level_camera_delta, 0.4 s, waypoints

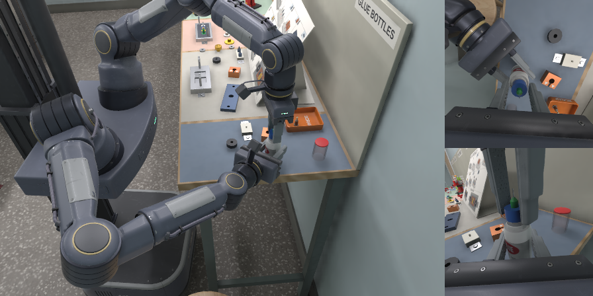R 120 639 664, 56 17 81, 82 0 -57, 40. L 113 579 654, 0 100 1, -16 -1 99, 36. Base. Camera 681, -2 69 72, 100 3 0

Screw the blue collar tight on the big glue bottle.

R500500500500500500493 L500502500499446500500 B500500500
